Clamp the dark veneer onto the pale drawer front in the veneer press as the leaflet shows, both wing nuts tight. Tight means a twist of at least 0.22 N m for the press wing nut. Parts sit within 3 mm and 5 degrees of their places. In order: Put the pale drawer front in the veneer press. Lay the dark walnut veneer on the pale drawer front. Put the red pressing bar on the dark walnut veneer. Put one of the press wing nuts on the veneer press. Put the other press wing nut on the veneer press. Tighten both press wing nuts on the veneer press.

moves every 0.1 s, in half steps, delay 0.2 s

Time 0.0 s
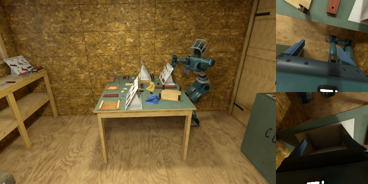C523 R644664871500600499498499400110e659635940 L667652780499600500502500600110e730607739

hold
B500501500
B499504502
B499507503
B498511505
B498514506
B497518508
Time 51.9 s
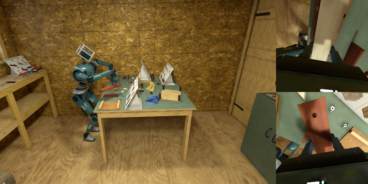C523 R417674718500600500572500431055e359631673 L381698895500600500600500502054e311627918

L500506500
hold
hold
L500504500500500500513
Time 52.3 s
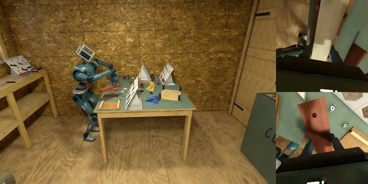C523 R417674718500600500572500431055e359631673 L381700895500600500600500502054e311627918

hold
hold
hold
L497486499e493506499
L498466501
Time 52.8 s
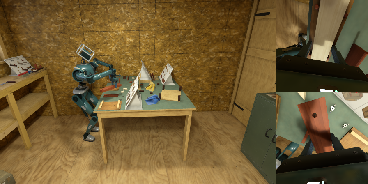C523 R418674718500600500572500431055e359631673 L381701895500600500600500502067e312627918

L506442503
L516418510
L539420523
L571448537
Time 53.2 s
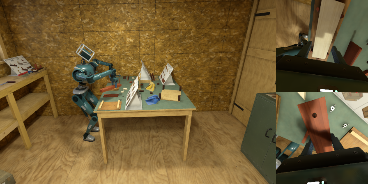C523 R417674718500600500572500431055e359631673 L381693895501600500600499502067e310627917

L596476549
L605492554
L606498555
L606502555502502499500
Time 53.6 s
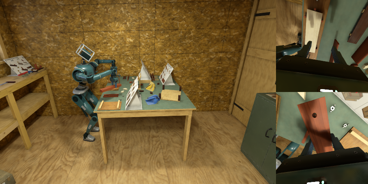C523 R418674718500600500572500431055e359631673 L395680903500600500600500503067e322630919

L606504555
L603506555
L585516546502500499503e587514468
L562534533e562508472
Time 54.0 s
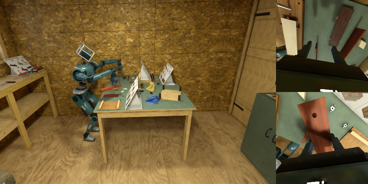C523 R418674718500600500572500431055e359631673 L419680915500600499600500502067e344636916

L538546521
L517548511
L505534504
L501514502
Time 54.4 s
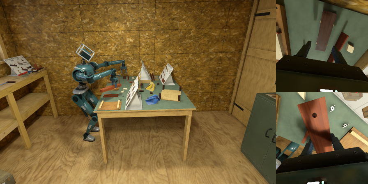C523 R418674718500600500572500431055e359631673 L433687922500600499600500502070e359639910

hold
hold
hold
L498518501501500502497
L500536500501500502495
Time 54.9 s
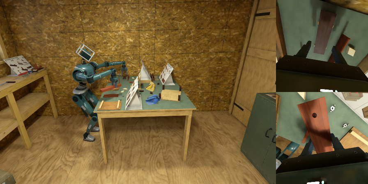C523 R418674718500600500572500431055e359631673 L434691922500600500600500502070e359640909

L500548500500500500500
L501554502
L501546502
L502532499
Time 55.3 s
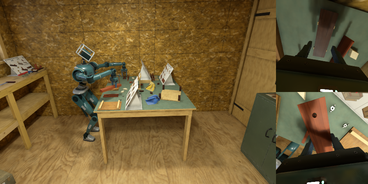C523 R418674718500600500572500431055e359631673 L433698923499600500600501502065e360642909

L500516500
hold
hold
hold
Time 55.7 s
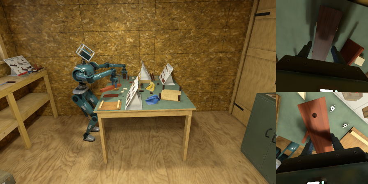C523 R418674718500600500572500431055e359631673 L434705923500600500600500502065e360644908

L500498500
L500498500500498500496
L500498500
L500498500500500500496
hold
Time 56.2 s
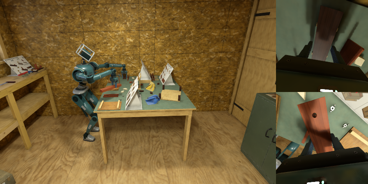C523 R418674718500600500572500431055e359631673 L434705923500600500600500502062e360644908

L500500500500500500496
hold
L500500500500500500496
hold
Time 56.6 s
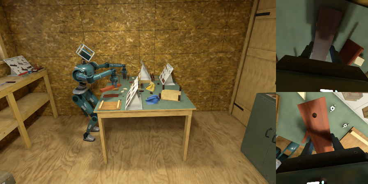C523 R418674718500600500572500431055e359631673 L434705923500600500600500502054e360644908

L500498500
L500480500
L500456500
L499430498
L494414497
L469412489
